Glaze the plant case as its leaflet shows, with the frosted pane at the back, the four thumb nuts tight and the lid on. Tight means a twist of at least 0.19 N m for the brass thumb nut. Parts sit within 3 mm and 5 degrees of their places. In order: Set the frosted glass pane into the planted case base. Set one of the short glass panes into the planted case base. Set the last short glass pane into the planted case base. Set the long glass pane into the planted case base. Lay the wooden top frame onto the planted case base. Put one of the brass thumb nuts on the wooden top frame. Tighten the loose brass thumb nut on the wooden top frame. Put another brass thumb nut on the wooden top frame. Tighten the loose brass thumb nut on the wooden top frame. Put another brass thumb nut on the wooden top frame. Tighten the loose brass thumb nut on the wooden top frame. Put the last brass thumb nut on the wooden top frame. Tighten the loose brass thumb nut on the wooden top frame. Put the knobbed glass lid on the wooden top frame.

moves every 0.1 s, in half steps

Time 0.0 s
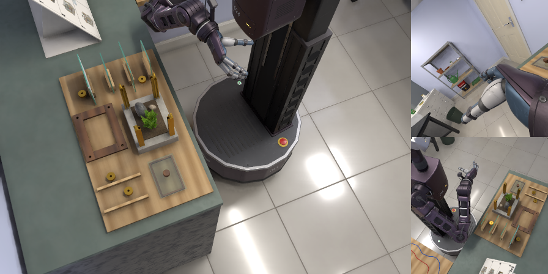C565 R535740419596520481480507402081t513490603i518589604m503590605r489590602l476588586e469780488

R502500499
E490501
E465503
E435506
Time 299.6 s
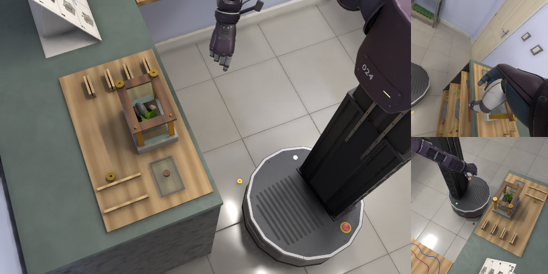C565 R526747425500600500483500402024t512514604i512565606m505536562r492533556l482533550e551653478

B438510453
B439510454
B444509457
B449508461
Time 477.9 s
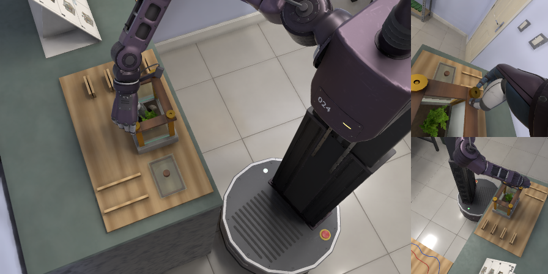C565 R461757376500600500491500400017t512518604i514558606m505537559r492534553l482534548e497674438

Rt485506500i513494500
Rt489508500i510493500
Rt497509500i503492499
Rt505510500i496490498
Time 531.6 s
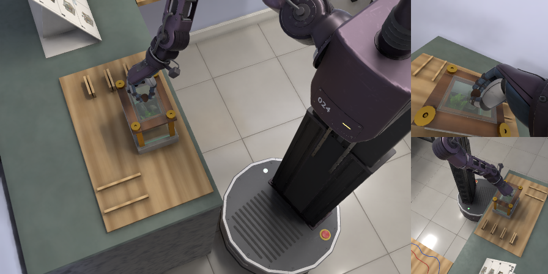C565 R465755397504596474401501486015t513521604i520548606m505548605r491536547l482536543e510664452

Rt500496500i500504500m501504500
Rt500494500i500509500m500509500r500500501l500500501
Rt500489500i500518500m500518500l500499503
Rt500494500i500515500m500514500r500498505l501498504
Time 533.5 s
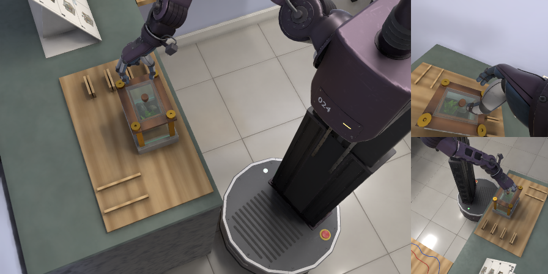C565 R464733401504597474401500486050t513508604i520571605m506571605r492534555l482533550e518651456

R487424533
R486440529
R491464517
hold
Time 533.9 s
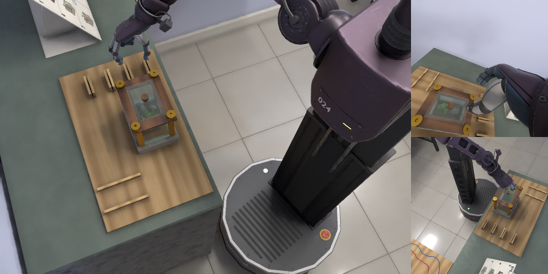C565 R462723407504597474401501486050t513508604i520571605m506571605r492534555l482533550e522637454

hold
hold
hold
hold
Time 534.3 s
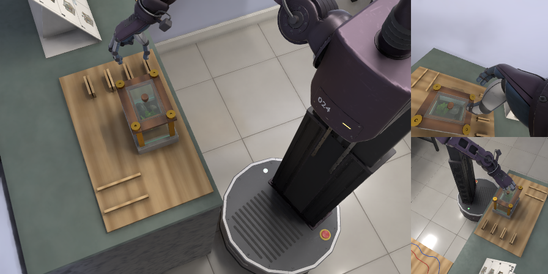C565 R462723407504596474401501486050t513508604i520571605m506571605r492534555l482533550e522637454

hold
hold
R501500496
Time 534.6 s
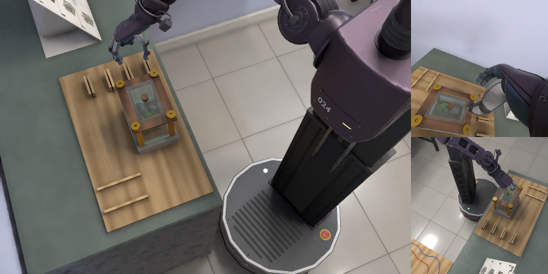C565 R462723407504597474401501486050t513508604i520571605m506571605r492534555l482533550e523637454

hold
hold
R501500498
done
